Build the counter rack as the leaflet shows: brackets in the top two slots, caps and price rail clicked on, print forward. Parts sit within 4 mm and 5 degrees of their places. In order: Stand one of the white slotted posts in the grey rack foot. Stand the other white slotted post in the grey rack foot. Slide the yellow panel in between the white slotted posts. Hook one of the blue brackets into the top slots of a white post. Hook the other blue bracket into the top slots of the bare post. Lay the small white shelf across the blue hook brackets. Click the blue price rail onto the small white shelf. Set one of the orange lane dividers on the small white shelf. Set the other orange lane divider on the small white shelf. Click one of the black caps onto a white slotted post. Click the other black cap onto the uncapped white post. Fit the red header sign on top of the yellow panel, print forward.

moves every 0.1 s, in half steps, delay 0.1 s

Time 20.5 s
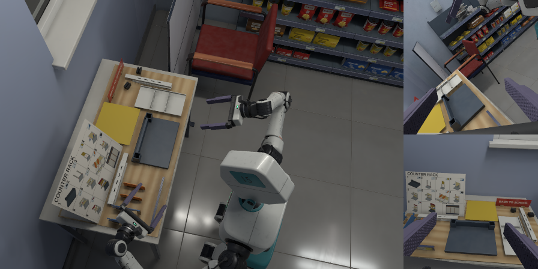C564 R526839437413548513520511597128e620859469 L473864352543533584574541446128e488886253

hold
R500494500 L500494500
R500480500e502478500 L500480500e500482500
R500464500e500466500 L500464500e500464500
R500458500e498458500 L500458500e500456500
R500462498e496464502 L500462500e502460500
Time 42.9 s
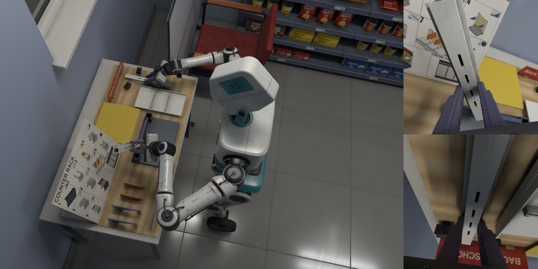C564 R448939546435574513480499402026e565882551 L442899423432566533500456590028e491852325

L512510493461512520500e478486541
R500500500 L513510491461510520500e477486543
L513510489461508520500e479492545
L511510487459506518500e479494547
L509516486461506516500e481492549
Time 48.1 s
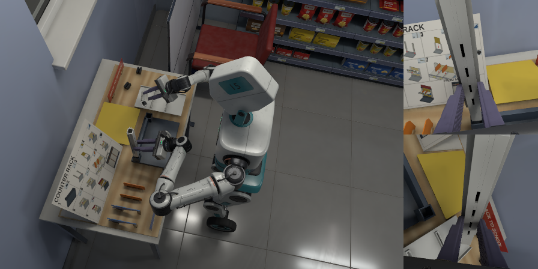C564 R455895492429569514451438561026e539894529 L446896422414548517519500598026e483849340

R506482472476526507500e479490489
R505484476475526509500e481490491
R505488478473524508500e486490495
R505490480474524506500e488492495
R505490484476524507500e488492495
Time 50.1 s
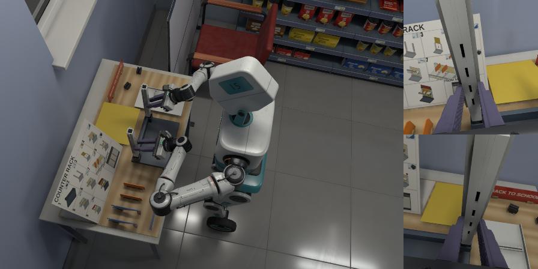C564 R458895481427567514519500598026e535888530 L446896422414548517519500598026e483849340

hold
hold
hold
R502498500
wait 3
R502500500e500494504 L502504500498500502500
R502504500500502500500e500490508 L502510500
R502510500e501490510 L500516500e497494510
R500520500e507492514 L500522500e495480514
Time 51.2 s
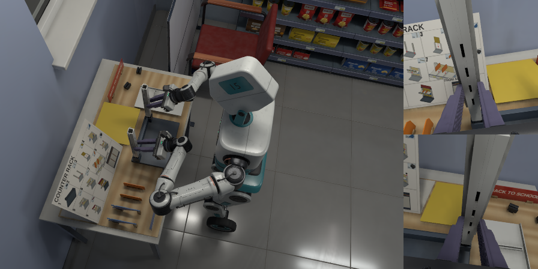C564 R459896481427567514519500598026e535887531 L447897422414548516519501598026e483850341

R500542500e515490523 L502542502500500500500e488454535
R502560500e518488527 L502562502e484436561
R502554500e513490521 L500554500e489448557
R502528500e505490512 L500526500e496470538
R502510500 L500510500e497484516
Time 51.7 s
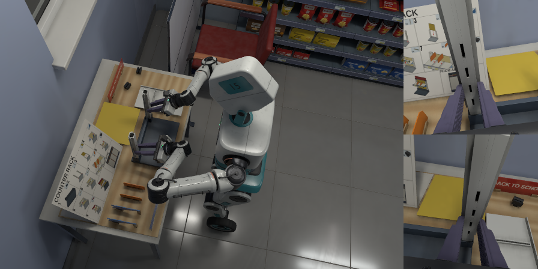C564 R459908481427566515520500598026e538885536 L446909422413547516519501598026e480839351

hold
R500502500
hold
R500504500500500498518 L500506500500500498518
hold
hold
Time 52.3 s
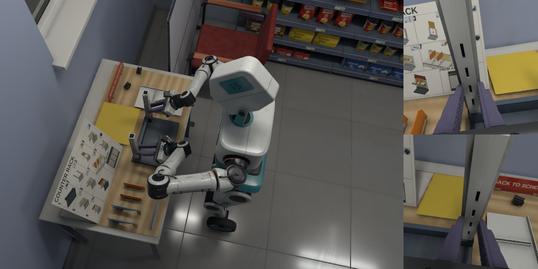C564 R459909481427566515520500598026e538884536 L447910422413547516519501598026e480837353

hold
hold
hold
R506496498498500498500 L504498498498500498500
R543484491497500486500e483466513 L522496495497500484500
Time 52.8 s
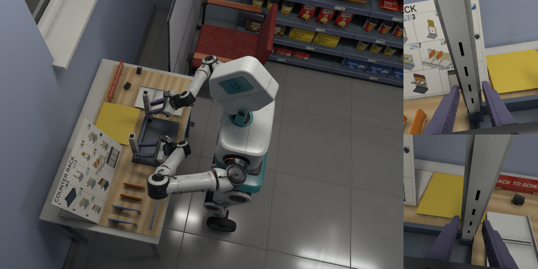C564 R459909481427567515520500598044e538884536 L446910422414548516519500598044e480837353

R577472493494500472540e473432524 L543490491494500470500
R567464526484502469540e507416552 L553488489492500463500
R540462564476508473540e550426571 L552488495494498466460
R525460584471512474540 L536482528504488474460
R521460583471514476540 L516478561513476483460
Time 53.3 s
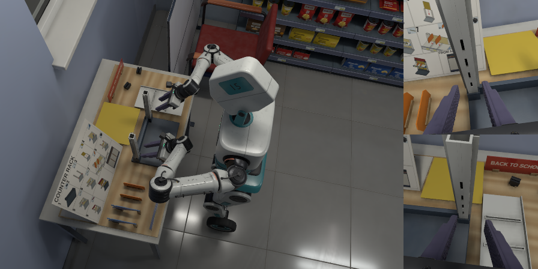C564 R471903484440580509521505598052e540869546 L456908420426566514519501598044e482829348

R509462579473516484540 L502480572515470487465e489498582
R494464572472518492540 L492486568515468489500
R476466563474518502540 L480492559517468489500
R457470552475516513540 L467502548517470491500
R438478538479512519540 L450512535514470493500
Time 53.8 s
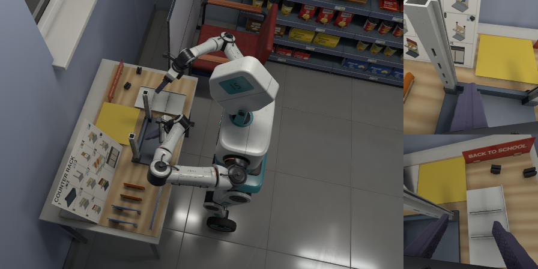C564 R472891506451587492538529588084e557861557 L457904437436576504491487599000e480829365

R420484527481510521532 L436522524514470493500
R401492510483506521500 L423532519514468493500
R390500497485506519500 L415542519514468493500e498536530
R387514487485504519500 L418554523512470495500e501540544
R389526483483504523500 L426562528510474497500
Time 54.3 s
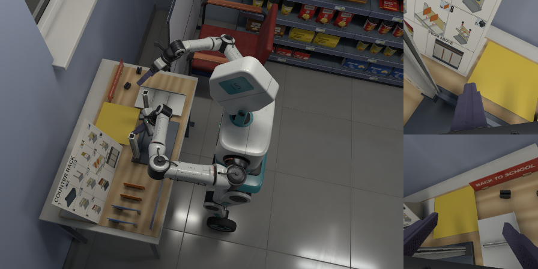C564 R452888512438576482538549578124e555865555 L441909444441581496463477590000e479838374

R399542478480504527500 L444566527508480498500
R407554474478504529500 L463566520506488500500
R422564471476504529500 L473572508
R436572470474502529500 L480576501
R448580469474500529500 L488550497
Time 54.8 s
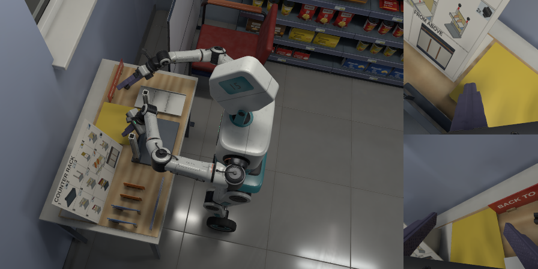C564 R424898507423557472528570565128e547879546 L426927450446583491445473579000e481851386

R460584470476500529500
R475588478483500521500
R487586487489500511500 L500500500
R494556494
hold
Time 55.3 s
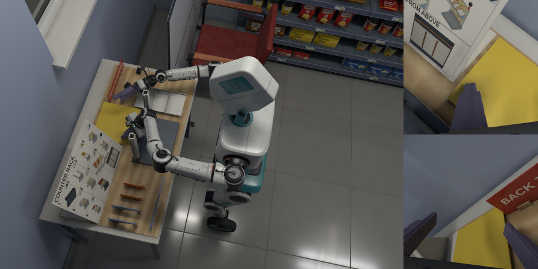C564 R413922501413531462510587548128e546894533 L424935450445583492446472579000e482855387

hold
R500500498
hold
hold
L502514500
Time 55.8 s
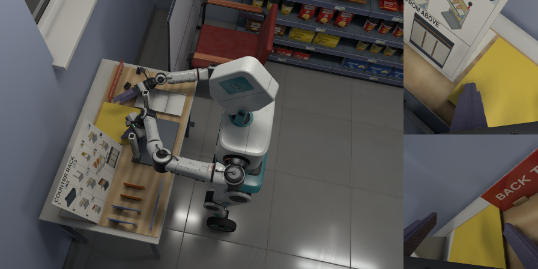C564 R413925500412530462510587548128e546896532 L424935450445583492446472579000e482855387

L502530498500498500500
L502532498
L500524500
hold
L500508500
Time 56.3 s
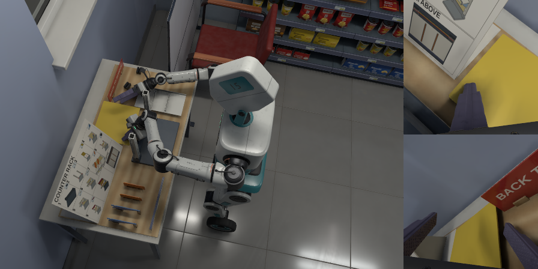C564 R413924500412530462509587548128e546896532 L424941449445583491445472579000e483858388

hold
hold
R497502484
R492502467
R490502459498502500500
R492502463498502500460 L500502500
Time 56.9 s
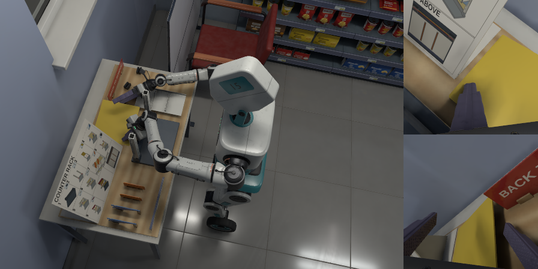C564 R412925498412530462509587548128e545896531 L424941449445583491445472579000e483859389

R495496478500500500460 L500488500
R498492494500500500460 L500472500
R502488502 L500462502
R502488504500500500460 L500458500
R500488504500500500460 L498454500
